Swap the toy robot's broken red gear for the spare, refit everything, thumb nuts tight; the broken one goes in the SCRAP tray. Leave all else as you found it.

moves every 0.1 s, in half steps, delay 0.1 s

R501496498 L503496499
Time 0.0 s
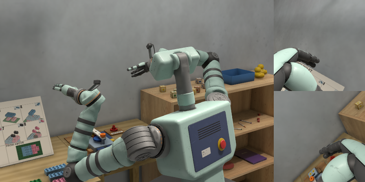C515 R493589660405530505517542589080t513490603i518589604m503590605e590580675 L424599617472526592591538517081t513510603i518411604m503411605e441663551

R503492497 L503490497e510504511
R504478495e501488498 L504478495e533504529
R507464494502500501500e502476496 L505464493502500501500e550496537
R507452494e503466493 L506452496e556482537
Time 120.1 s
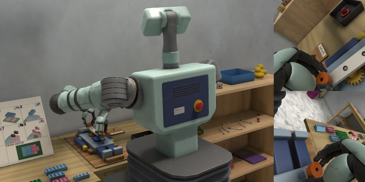C515 R457663648500600500477500403031t512518605i520561605m505561605e529606680 L436664683500600500413500451020t515478604i520446605m505445605e424608605

Rt500505500m500496500 Lt499501500i500499500m500498500
R503498499500502500500t500499500i500496500m500498500 L504496500499500502500t499501500i500498500m500497500
R504498500500518500500t500506498i499500499m500498499 L504496500499482502500t499501500i500498500m500497500
R504498500500534500500t501514496i499496498m500494498 L504496500500466500500t499503500i500495500m500495500
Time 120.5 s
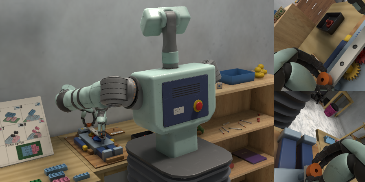C515 R457663648500600499486499401023t513520605i520555605m505556605e529606680 L436663683500600500408500460025t515481605i520444605m505443605e425608605

R502498501502564501500t502518495i499495498m500493497e538486538 L503498499500440500500t498503500i500495500
R502498501503592499500t502514497 L501498498499412502500e454484439
R504496500500596500500t502515496i499493498 L502496496500408500500t499500500i500498500
R504496500499588502500t502516495i499492498m500492497 L503496497503416499500m501499501
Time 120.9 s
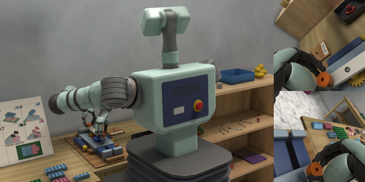C515 R457664648501600501437501422020t513523604i520556605m505556605e537599688 L436664684499600499440498420033t513484605i520439605m505439605e416605594

R504498500499582502500t502518494i498491497m500490496e503448512 L503496499502420501500
R505498498500580500500e508500506 L505496498501422498500e495498491
R503498497500582500500 L504496500501420498500
R503498499499590502500t503518495i499491498 L502496501500412500500
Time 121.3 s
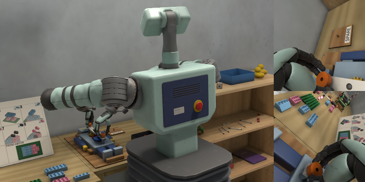C515 R457664648501600500404501473020t512523604i520555605m505555605e539596690 L436664683500600499496499400033t513483605i520439605m505438606e414603592

R502496501499600502500 L502496501499402502500
R500496500502608501500 L502496501501396503500
R500498500502610501500 L500496500501394503500
R501496498502590501500t501509498i499496499m500495499 L501496498499412502500t500494500i500506500m500506500
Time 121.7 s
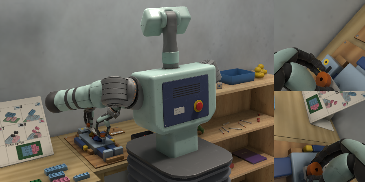C515 R457664648501600499412501547020t512523604i520555605m506555605e532604683 L436664683501600500565499424032t513483605i520439605m506438606e420607600

R503496499504556500500t500501500i500501500m500501500 L503496499499446502500i500510500
R503496499503528499500t500499500i500501500m500501500 L503496499499474502500i500505500m500506500
Rt500499500i500502500m500502500 L503498499499490502500t500495500i500501500m500501500
R503498499502504501500t500499500i500502500m500502500 Lt500495499i499503499m500503499
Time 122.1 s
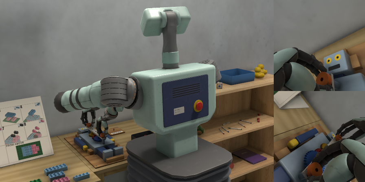C515 R457664648500600499435501576023t512520605i520556605m506557605e528605679 L436663684500600500588500452023t513479605i521444606m506442606e424608605

Rt500498500i500503500m500503500 Lt501488497i499507498m500506497
R501496498500500500500t501497500i500503500m500503500 Lt502486495i499509497m499509496
hold
Ri500502500 Lt502486496i498509498
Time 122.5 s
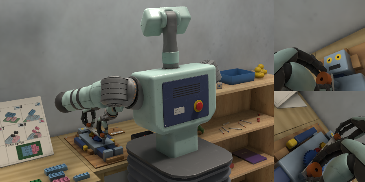C515 R457664648500600500436500577028t512518605i520559605m506560605e527605679 L436664684500600500588500452021t513477604i521445605m505443605e425609605

R503498499500484500500m500501500 L503496499500514500500m500508498
R503498499500462500500 L503496497500536500500
R504496500500436500500i500501500m500501500 L503496497500564500500
R504496500500412500500e548482545 L503496499500588500500t500484495i499510497m500508497
